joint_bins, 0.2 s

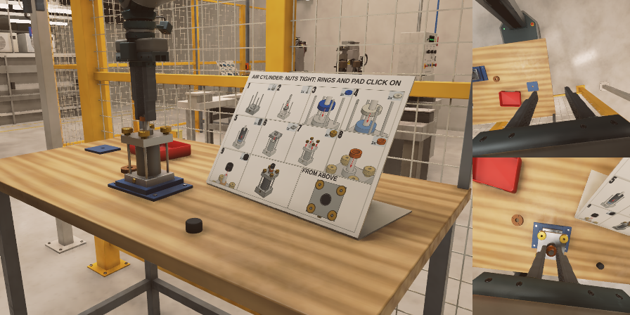R joints 84 50 -92 126 -97 87 78, 485 -227 1014, 0 0 -100, -3 -100 0, 25. L joints 117 57 -93 98 -72 107 -136, 560 383 1296, -1 -1 -100, -1 100 -1, 70. Torso joints 814. Base. Camera -100 -953 1140, 76 60 -24, 62 -79 -1

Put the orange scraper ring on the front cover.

125 128 127 127 124 126 127 1 128 128 128 128 128 128 128 140 128 128 128 128
